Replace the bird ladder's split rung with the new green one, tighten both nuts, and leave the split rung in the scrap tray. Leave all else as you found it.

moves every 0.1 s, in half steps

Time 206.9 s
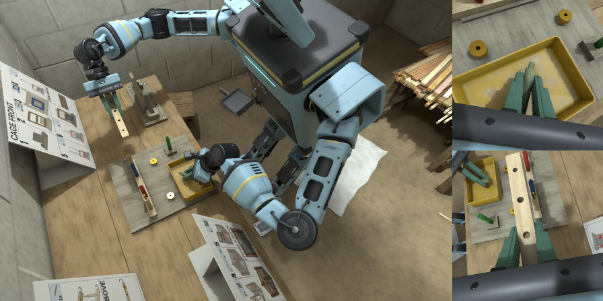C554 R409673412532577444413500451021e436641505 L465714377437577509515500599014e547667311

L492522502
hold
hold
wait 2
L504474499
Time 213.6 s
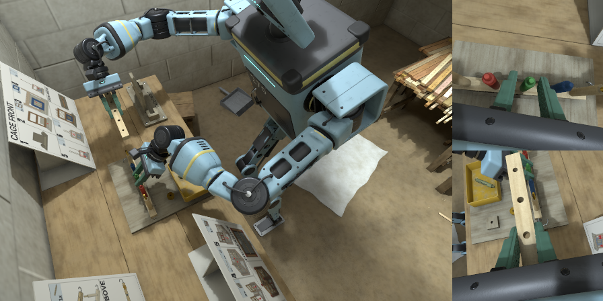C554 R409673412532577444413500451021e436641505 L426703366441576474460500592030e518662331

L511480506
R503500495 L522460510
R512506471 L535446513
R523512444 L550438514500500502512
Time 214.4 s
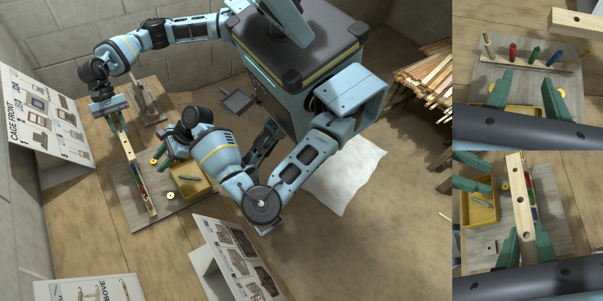C554 R419678390532577444413501451021e435643489 L449685372438574473460500592042e524657322

R542520399 L588476512497500507500e514448469
R541524402 L571482510496500503500e505446476
R534530419 L542490504498500500500e501464487
R527540445
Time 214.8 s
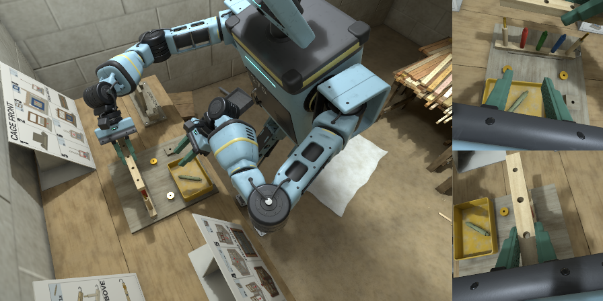C554 R428683369532577444413501451021e437645472 L464681374435570472460500592042e526648317

R515538472
R504526491
R500514500
R500504500
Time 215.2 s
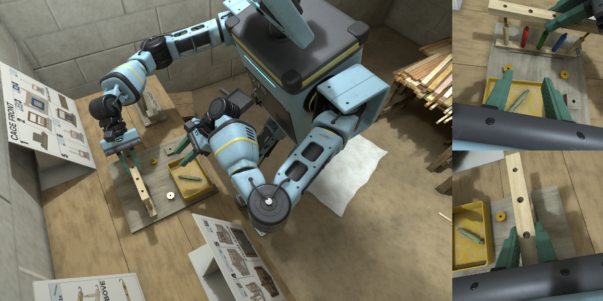C554 R430689366532576444413500451021e438648469 L464681374435571472460500592042e526647317

hold
hold
R500506500
R500514500
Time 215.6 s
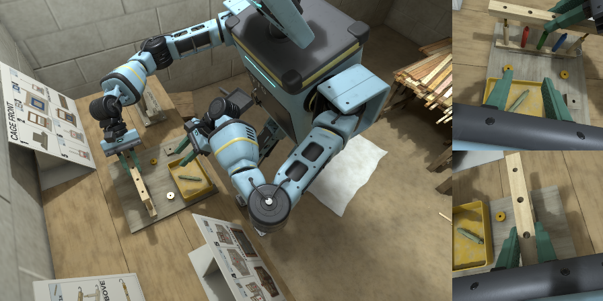C554 R430690366532576444413500451021e439649469 L464681374435571472460500592042e526647317

R500522500
R498524502
R498526502
R500524500
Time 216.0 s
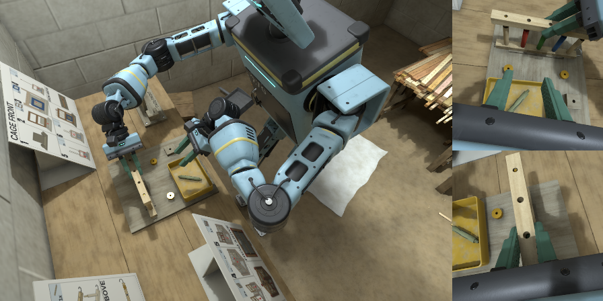C554 R429695366532576444413500451021e439651469 L464681374435571472460500592042e526647317

R500522500
R500518500
R500510500
hold
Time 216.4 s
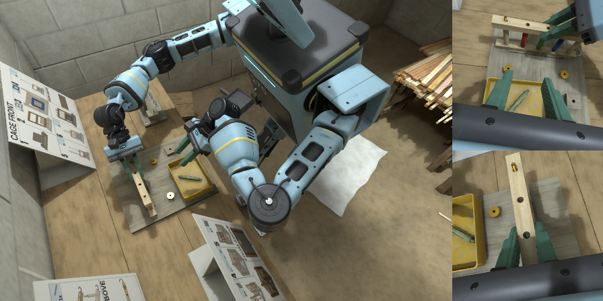C554 R429698366532576444413500451021e440653469 L464681374435571472460500592042e526647317

L500500500
hold
R502506500500500500521 L500500500498504498500
L501504494483520485500
R500498500 L501506485467542470500
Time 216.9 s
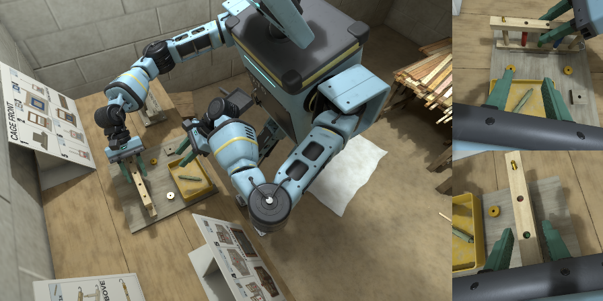C554 R430698366532576444413500451042e440653469 L464682373438573472471511595042e526646317

R497476505 L502508481456564456500
R494458511501498504500 L506510478451578449500
R492450522499490523500 L505508476453586449500
R494456530497480546500e482454543 L504508479457588452500e510442490
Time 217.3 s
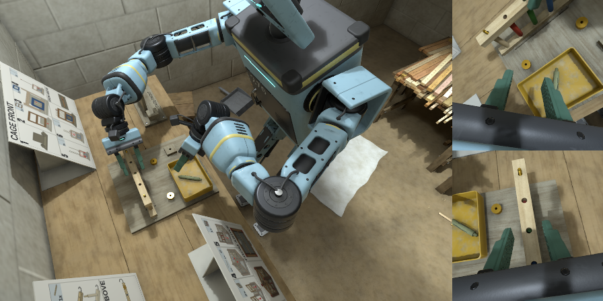C554 R428690369525579445416489447042e438649472 L465684368453585478536542584042e528634314

R497474535502466561503e486450540 L504508481464588454500e509438494
R502496538510456569500 L504508481469586457500e509450496
R504508538520450567500 L504508479473586461500
R506508540529444559500 L504508481478588462500
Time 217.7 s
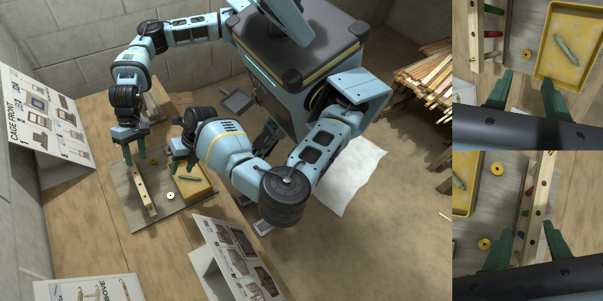C554 R429689377500590457452462421045e435639478 L465685364468593484588535532042e529624313

R507508542535442552500 L502508481482588465500
R509508543539438539500 L496510482487588468500
R513506544542436526500 L490512484492588469500
R515508544541432512500 L481520488494588473500
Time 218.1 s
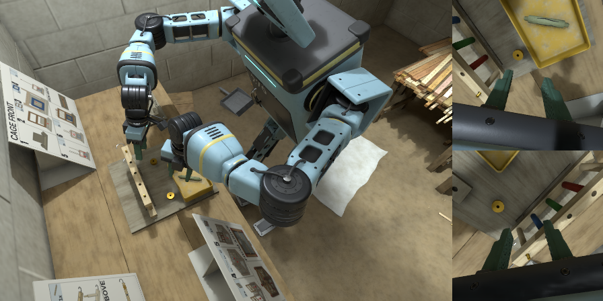C554 R431690387489598481504481402045e436631475 L464688360484598492594513468042e529623313

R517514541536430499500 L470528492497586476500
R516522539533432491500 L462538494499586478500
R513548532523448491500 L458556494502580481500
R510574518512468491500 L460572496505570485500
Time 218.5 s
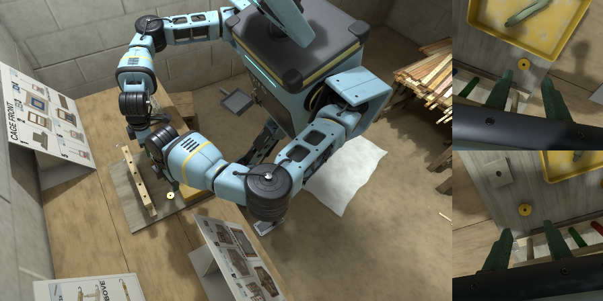C554 R434699395498600499545500411045e436632472 L456698359497600499560501420042e523629318

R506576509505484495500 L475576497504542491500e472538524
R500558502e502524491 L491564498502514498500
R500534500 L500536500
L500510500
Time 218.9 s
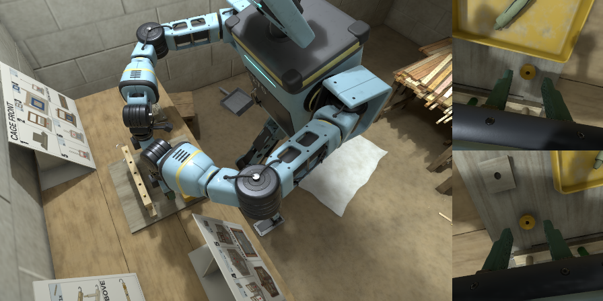C554 R434709395500600500549500413045e437638471 L454709359500600501549501413042e519635321

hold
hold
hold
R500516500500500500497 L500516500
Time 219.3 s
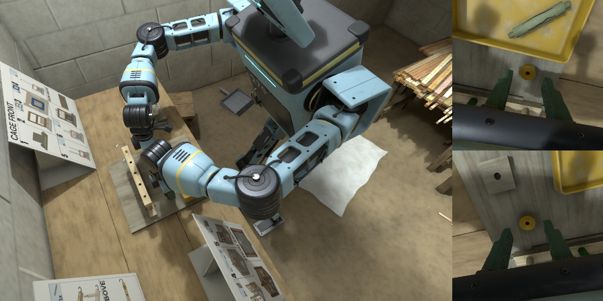C554 R434709395500600500549500413045e437638471 L454709359500600500549501413042e519635321

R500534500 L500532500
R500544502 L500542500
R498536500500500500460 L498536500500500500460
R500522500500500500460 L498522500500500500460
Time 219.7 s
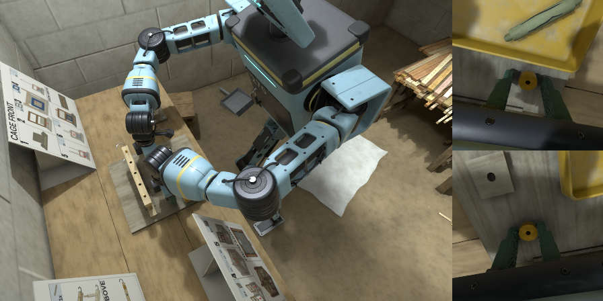C554 R434717395500600500549500413024e437642470 L454717359500600501549500413034e518639323

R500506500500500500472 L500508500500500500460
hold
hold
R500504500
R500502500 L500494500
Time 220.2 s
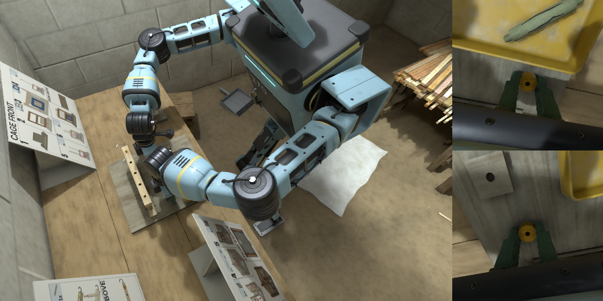C554 R434717395500600500549500413023e437643470 L454718359500600501549500413023e518640323

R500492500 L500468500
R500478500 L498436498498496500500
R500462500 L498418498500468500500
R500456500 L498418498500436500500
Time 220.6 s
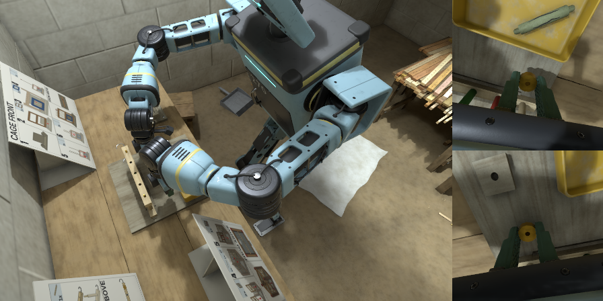C554 R434712395500600500549500413023e437641470 L454704358500600500563500423023e519634321

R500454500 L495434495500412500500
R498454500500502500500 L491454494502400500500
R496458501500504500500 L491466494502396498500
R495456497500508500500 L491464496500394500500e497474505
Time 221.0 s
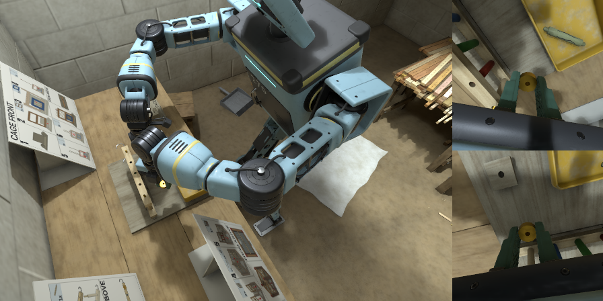C554 R434702395500600500547500412023e436636472 L452694357500600500599500485023e519629321

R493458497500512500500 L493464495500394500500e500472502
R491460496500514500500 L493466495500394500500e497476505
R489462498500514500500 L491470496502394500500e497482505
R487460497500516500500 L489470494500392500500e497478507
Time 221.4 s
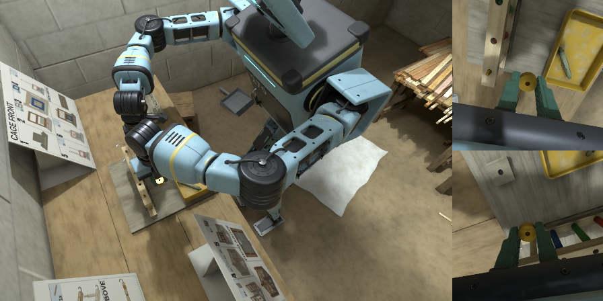C554 R432694394500600500538500407023e436632471 L450687356500600500580500560023e519623322

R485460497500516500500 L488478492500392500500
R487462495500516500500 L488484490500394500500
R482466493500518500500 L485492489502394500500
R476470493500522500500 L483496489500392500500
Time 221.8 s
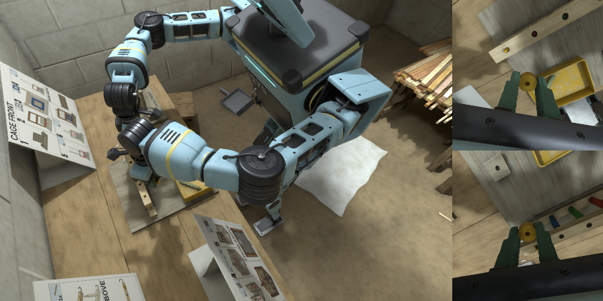C554 R428686393500600500525500403023e437628470 L447684354500600500512500599023e518621324

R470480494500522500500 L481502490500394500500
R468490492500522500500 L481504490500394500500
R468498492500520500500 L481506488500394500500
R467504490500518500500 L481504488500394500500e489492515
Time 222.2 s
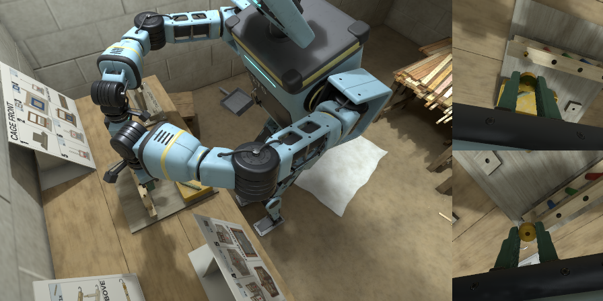C554 R421684392500600500509500400023e437627468 L443685352500600500437500578023e516621326

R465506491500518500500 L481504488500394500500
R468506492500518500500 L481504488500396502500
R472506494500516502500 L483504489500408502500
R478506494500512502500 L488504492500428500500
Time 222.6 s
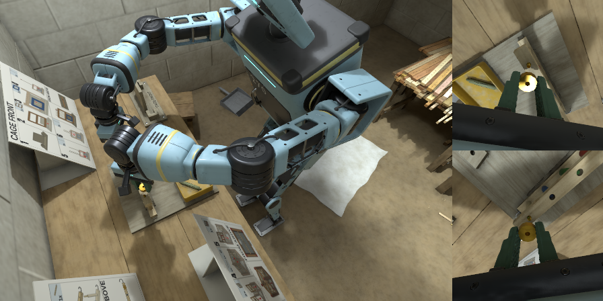C554 R414685390500600500497500400023e439628464 L439685349499600500402499517023e514620329

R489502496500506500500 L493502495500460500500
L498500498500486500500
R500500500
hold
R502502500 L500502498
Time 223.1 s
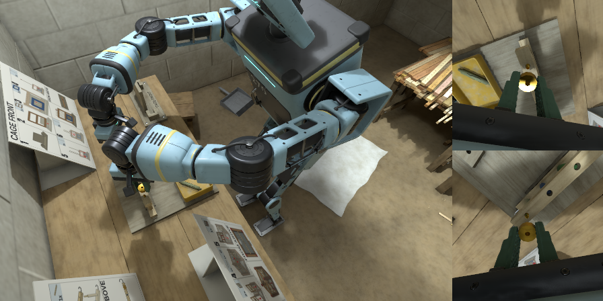C554 R413685390500600500495500400023e439628462 L439686349500600500400500506023e513620330

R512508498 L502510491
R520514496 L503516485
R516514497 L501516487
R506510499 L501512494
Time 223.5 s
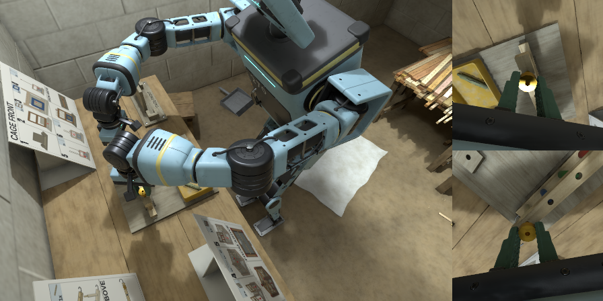C554 R416688389500600500495500400023e439629463 L439688347500600500400500506023e513622329

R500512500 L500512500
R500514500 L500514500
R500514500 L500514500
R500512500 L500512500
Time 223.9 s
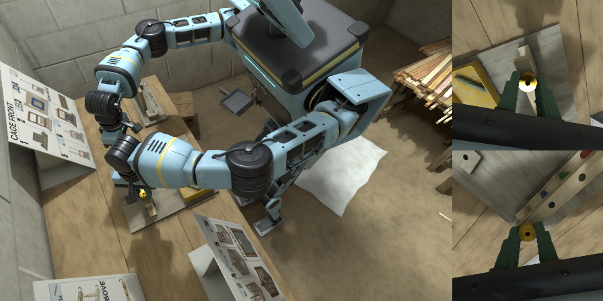C554 R416691389500600500495500400023e439631463 L439691346500600500400500506023e513623329

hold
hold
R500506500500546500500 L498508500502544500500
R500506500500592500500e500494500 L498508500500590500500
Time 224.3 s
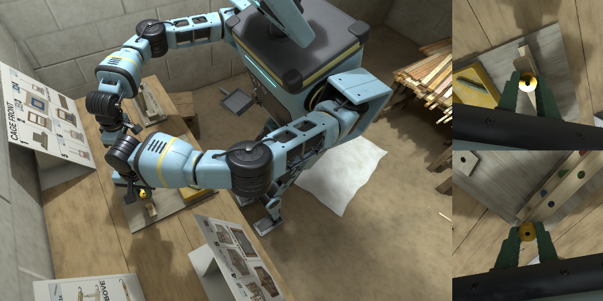C554 R416691389500600500482500402023e439631463 L439691346500600500402500518023e513624329

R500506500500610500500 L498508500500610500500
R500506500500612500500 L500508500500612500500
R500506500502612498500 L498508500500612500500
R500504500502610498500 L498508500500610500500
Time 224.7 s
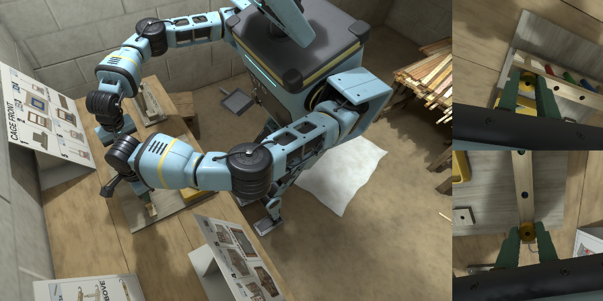C554 R416691389500600499416500445023e439630463 L439691346500600500445500584023e513625329

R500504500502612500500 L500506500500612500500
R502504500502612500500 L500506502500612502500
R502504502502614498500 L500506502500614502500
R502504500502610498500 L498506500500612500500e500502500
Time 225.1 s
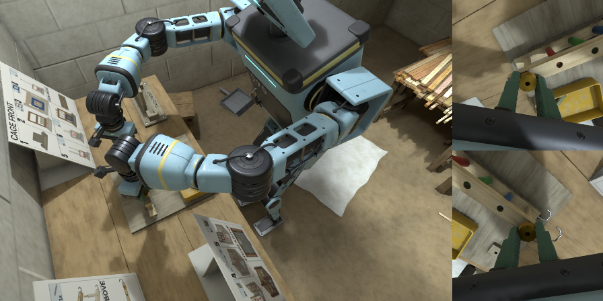C554 R416691389499600499403500525023e439629463 L439691346500600500525500597023e513627328

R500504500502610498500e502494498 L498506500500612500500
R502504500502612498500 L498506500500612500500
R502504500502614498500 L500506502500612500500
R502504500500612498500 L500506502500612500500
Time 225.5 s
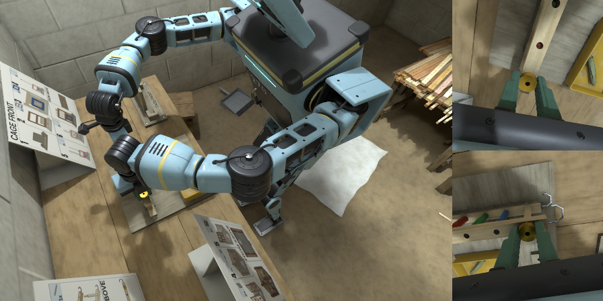C554 R416691389500600500453500588023e439628463 L439691346500600500588500548023e513627328

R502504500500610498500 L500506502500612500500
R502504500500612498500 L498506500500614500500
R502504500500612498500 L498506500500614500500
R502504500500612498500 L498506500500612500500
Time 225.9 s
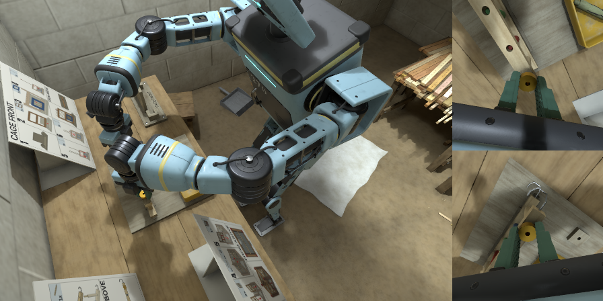C554 R416691389499600500532501595023e439628463 L439691346500600500595500468023e513629328

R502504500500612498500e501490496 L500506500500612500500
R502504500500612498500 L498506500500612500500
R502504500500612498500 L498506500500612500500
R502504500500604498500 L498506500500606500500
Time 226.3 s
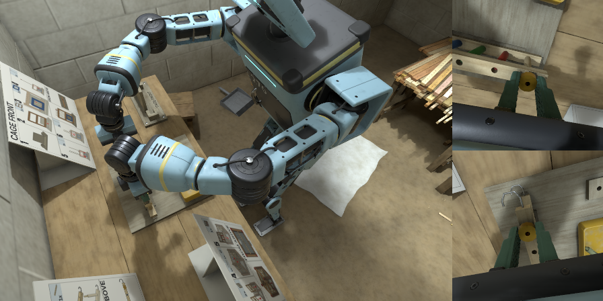C554 R416691389499600500592501540023e439626462 L439691346500600500541500409023e513629328

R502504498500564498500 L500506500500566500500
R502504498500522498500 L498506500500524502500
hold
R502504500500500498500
